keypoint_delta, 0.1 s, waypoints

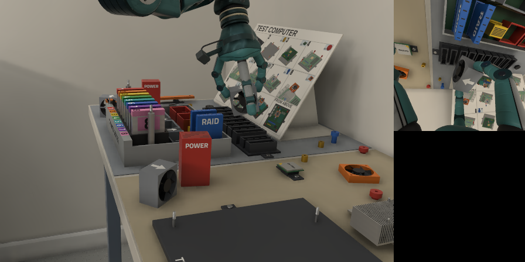R 113 194 875, 20 95 25, -7 -24 97, 115, tips 0 -116 131, 35 20 155, -36 21 155. Base. Camera 331, 1 32 95, 100 -3 0

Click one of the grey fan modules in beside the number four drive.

R505494556495487483408534439t500500501i482489495m517489496 B500500499
